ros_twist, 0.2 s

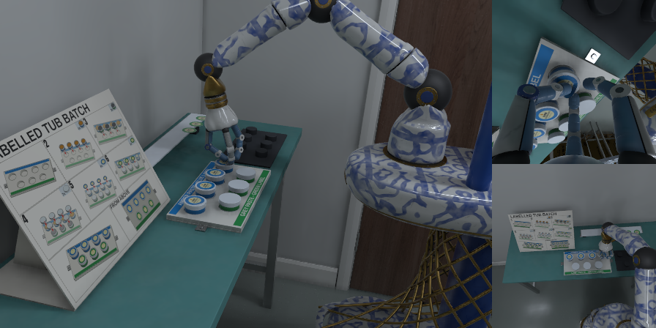R 542 24 50, -27 2 -96, -96 7 27, 17, tips 0 -13 140, 21 12 146, -11 7 144. Base. Camera 307 1247 578, 14 -91 -40, -98 -18 6

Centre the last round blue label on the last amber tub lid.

twist: {linear: {x: -0.016, y: 0.001, z: 0.007}, angular: {x: 0.00, y: 0.00, z: 0.00}}
gripper: {position: 0.045}
thumb: {thumb_x: 0.000, thumb_y: -0.030, thumb_z: 0.006}
index: {index_x: -0.023, index_y: -0.011, index_z: 0.001}
middle: {middle_x: -0.023, middle_y: 0.006, middle_z: 0.002}
cmd_vel: {linear: {x: 0.000, y: 0.000}, angular: {z: 0.00}}
